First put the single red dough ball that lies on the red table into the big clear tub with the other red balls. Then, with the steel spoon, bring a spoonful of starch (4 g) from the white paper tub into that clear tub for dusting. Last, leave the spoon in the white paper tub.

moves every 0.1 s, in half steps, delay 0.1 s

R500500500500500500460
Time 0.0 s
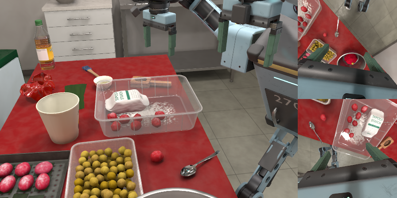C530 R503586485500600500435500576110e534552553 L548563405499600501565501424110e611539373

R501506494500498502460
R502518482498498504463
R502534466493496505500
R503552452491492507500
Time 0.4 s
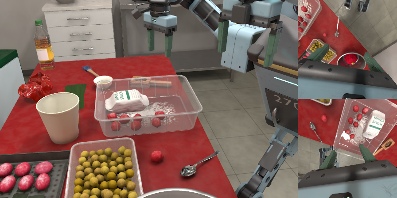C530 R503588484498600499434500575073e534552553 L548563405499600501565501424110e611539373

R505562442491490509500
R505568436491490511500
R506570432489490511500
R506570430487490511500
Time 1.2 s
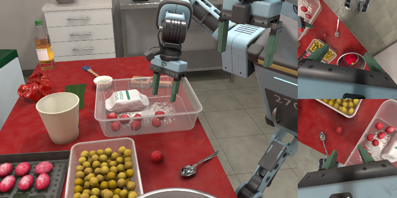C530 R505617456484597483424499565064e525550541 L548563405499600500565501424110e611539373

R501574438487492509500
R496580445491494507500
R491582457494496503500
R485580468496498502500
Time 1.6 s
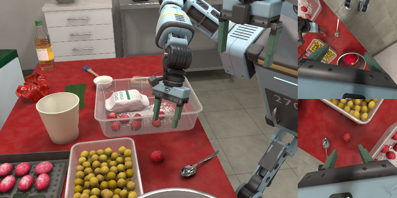C530 R505635441480594474420500560064e518549527 L548563405499600500565501424110e611539373

R486566480
R487546487
R493526491
hold
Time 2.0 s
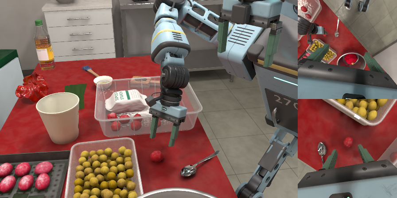C530 R502648437480594473420500560064e513553516 L548563405499600500565501424110e611539373

hold
R500500502
hold
hold
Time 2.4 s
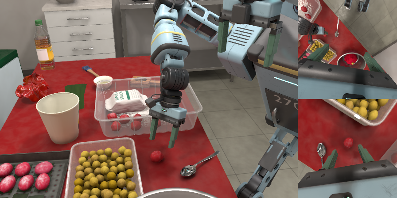C530 R502649437480594473420500560064e512553516 L548563405499600501565501424110e611539373

hold
hold
hold
hold
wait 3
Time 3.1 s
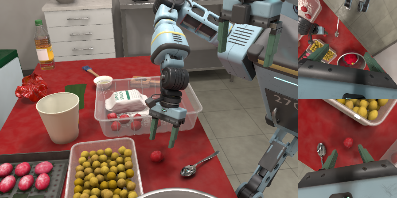C530 R502649437480594473420500560064e512553516 L548563405499600501565501424110e611539373

hold
hold
hold
R494516495500500500497e488520499
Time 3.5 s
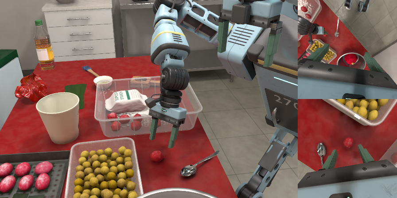C530 R502649437480594473420500560064e512553516 L548563405499600501565501424110e611539373

R487532492e478538496
R485540490e479536488
R487542488500500500497
R491540489
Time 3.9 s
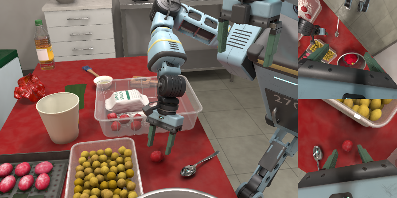C530 R500654435480594473420500560061e509559514 L548563405499600501565501424110e611539373

R493534491500500500497
R496520496
hold
hold
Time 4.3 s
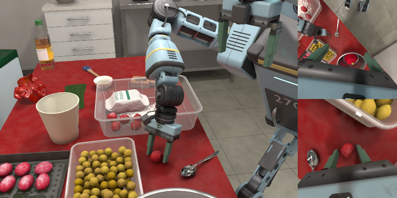C530 R498662433480594473420500560055e507563510 L548563405499600501565501424110e611539373

R500498500500500502497
R500500500500500500496
R500500500
R500500500500500500497
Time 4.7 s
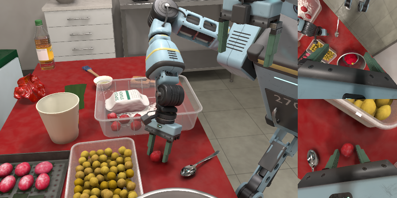C530 R498662433480594473420500560051e507563509 L548563405499600501565501424110e611539373

hold
R500500500500500500497
hold
R500500500500500500497
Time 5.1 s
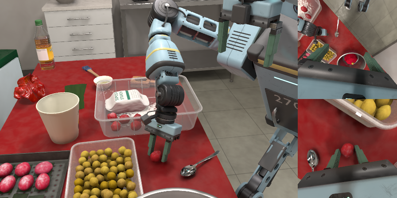C530 R498661433480594473420500560045e507563510 L548563405499600501565501424110e611539373

hold
R500500500500500500497
hold
R500500500500500500497
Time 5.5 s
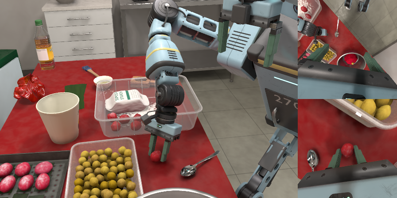C530 R498661433480594473420500560039e507563510 L548563405499600501565501424110e611539373

hold
R500500500500500500497
hold
hold
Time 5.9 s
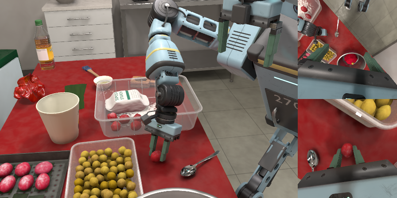C530 R498661433480594473420500560034e507563510 L548563405499600501565501424110e611539373

R500498500
R502484502
R505466507
R509444511
R511426513500500500497
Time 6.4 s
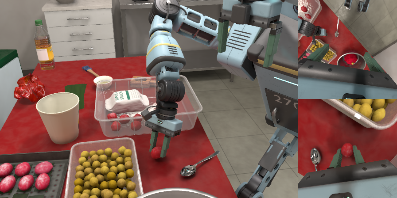C530 R499656434480594473420500560034e508561512 L548563405499600501565501424110e611539373

R510416515500500500496
R512420515
R509438511
R505460507
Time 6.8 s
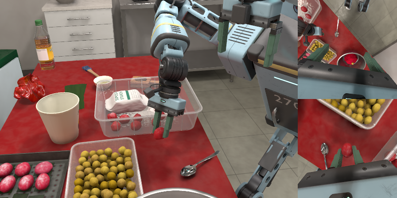C530 R502639438479594473420500560030e513554521 L548563405499600501565501424110e611539373

R502480504
hold
R500500500
hold
hold
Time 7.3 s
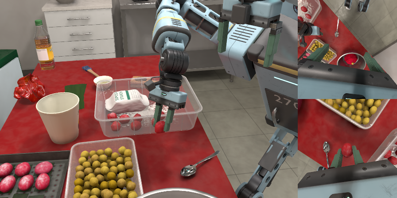C530 R502635439480594473420500560030e515552524 L548563405499600501565501424110e611539373

hold
hold
hold
hold
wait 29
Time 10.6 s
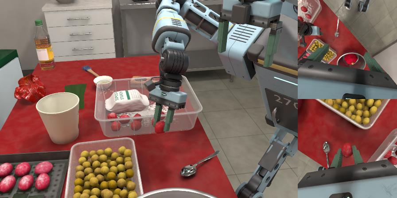C530 R502635439480594473420500560030e515552524 L548563405499600501565501424110e611539373

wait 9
R500498502
R502494514
R504490533502500498500
R506484557506500497500
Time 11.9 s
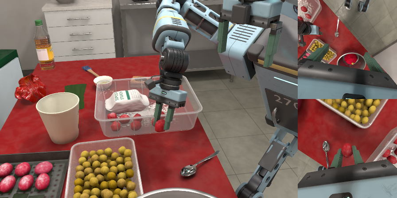C530 R502634441480594473420500560030e516553526 L548563405499600501565501424110e611539373

R507480577509500495500
R508480589509500493500
R509484596509500491500
R509490598511500491500e526592591
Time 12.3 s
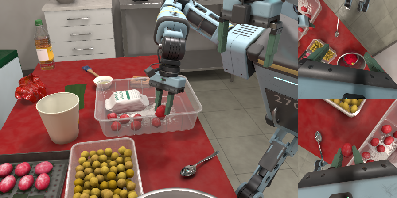C530 R504630455483596478420500560030e520559542 L548563405499600501565501424110e611539373

R510494594513500491500e519618579
R509498578511500493497e510634553
R507500561509500495496e499648526
R506502553509500495500e498642500
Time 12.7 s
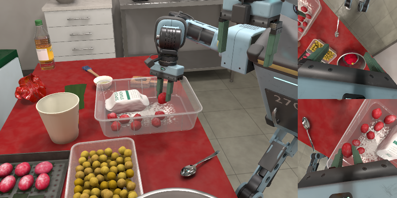C530 R506629475489598484420501560028e524585559 L548563405499600501565501424110e611539373

R506502553509500495500e505620493
R504500553508500497500
R504502555509502495500e519552506
R504500553509502495500e526512521
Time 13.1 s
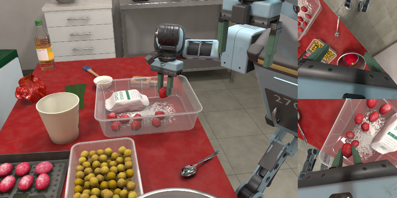C530 R507629487493599489420501559027e525612559 L548563405499600501565501424110e611539373

R504500553508500497500e531490530
R504504553508500497500e536486536
R506510551507500495500e540488537
R506514551507500495500e541492531
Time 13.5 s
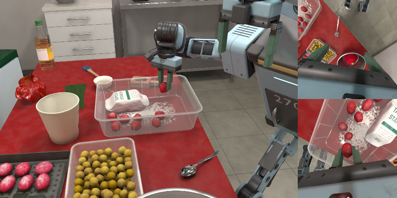C530 R508630499496600495420500560026e532613564 L548563405499600501565501424110e611539373

R504520551507500495500e545494533 L500504502500500500460
R505548547506500497500e553498532 L497518506502500500460
R504576537506502497500e556498535 L493538509504500500460
R502588520e547484529 L486564517508500501460
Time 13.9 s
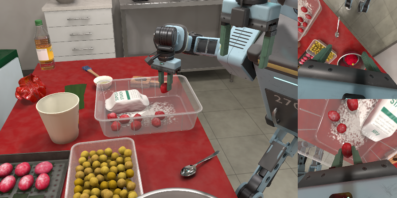C530 R509638510500600499420500560026e543612572 L548565406499600502565502424086e611539372

R501588506e532488520 L481586522510500501460
R502572500 L479596524510500503462
R502552500 L481598526510500503500
R500538500 L481600528512502501500
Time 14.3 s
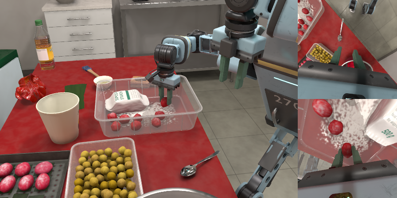C530 R509654511500600500420500560026e550611576 L544581410498600507565507424036e608547366

R500528500500498500524 L479600528512502501500e480546482
R500514500 L481600528512500501500
L481598530512500503500
R502500500 L481600530512500503500
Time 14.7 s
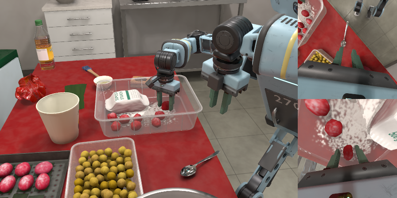C530 R509660511500600500420500560050e551611576 L539607417497599517564515425026e603557362

R500496500 L481600528512500501500
R500486500 L481600524510500501500e476554501
R498470500 L483598522508500503500e479548504
R500448500 L488592521506500503500
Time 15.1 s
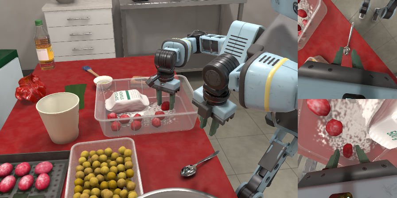C530 R509658511500600500420500560050e551611576 L535629423496597524564521426026e598570361

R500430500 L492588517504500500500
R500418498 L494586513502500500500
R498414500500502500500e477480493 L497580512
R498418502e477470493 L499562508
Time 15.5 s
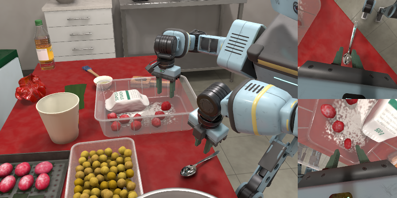C530 R509642511500600500420500560050e548610575 L533649426495596527564524427026e594581362

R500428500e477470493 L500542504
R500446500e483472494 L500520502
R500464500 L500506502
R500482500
